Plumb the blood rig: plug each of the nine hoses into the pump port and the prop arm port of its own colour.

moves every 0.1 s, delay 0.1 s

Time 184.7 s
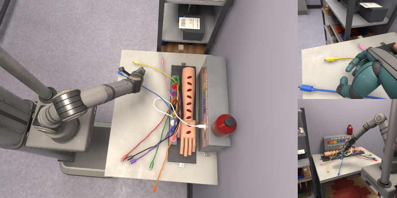C570 R475749380453583531572516568006t514526591i515552592m506536562e436656303

R468541518499481491500
R479531511
R489518505500497498500
R496507501
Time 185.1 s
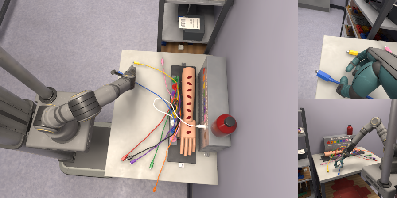C570 R465763386456588519557511582006t514526591i515552592m506536562e445664305

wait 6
R501499499
hold
hold
hold
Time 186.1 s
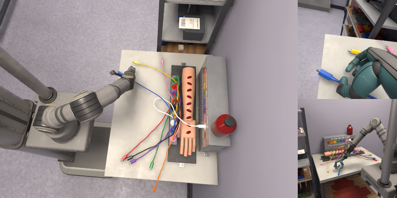C570 R464763386456588519557510582006t514526591i515552592m506536562e446665305

R495508501500501500500
R490515502
R487519503500502501500
R489517502
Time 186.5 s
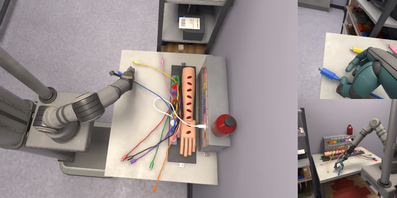C570 R462766386456588520557510581006t514526591i515552592m506536562e447667305

R491514502
R494512502
R496508501
hold
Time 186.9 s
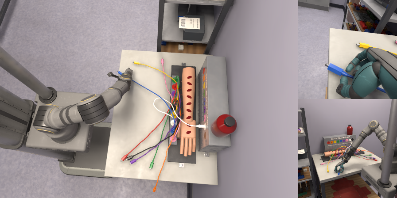C570 R460771387456588520558511581005t514526591i515552591m506536562e450671304

Ri500501501
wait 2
Rt500505500i500497501
hold
Ri500497501
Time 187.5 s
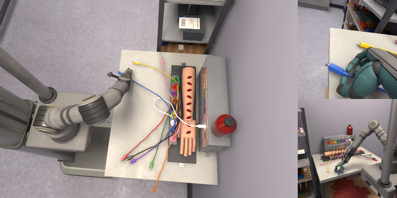C570 R459772387456588520558510581004t514527591i515551590m506536562e451672304

Rt500503500i500497501
Rt500498500i499501501
Rt501503498i501497499m500500499
Rt501508496i501493497m500500497
